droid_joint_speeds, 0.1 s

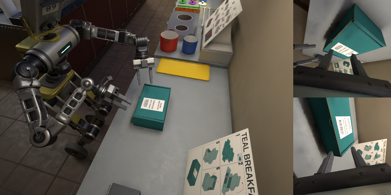R joints 41 42 -47 131 13 -84 146, 499 -158 115, 86 6 -50, 50 4 87, 50. L joints 74 20 -57 83 76 -77 -9, 554 -11 150, 27 -55 -79, 90 44 0, 50. Torso joints 315. Base. Camera 735 -637 753, -18 64 -74, 96 27 0

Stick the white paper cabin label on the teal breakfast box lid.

[0.03, 0.51, 0.38, 0.05, 0.58, 0.25, -0.14, 0.55, -0.08, 0.50, 0.20, 0.31, 0.26, -0.15, -0.18, 0.55, 0.000, 0.000, 0.000, 0.00]
